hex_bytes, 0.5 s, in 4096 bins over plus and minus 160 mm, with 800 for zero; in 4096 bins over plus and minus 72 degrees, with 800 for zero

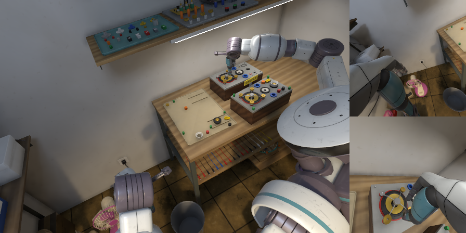R 258 755 1164, -1 100 0, 28 0 96, 17, tips 21 32 154, 23 84 155, 9 54 93. L -231 651 307, 0 100 0, 69 0 -72, 119, tips 21 14 152, 30 -130 154, 6 -130 154. Base. Camera 944, -11 69 72, 99 16 0

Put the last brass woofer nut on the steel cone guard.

D355A887F801803717DBC800800800800800800800800800800800800800800800000800800800800800800800800800800800800
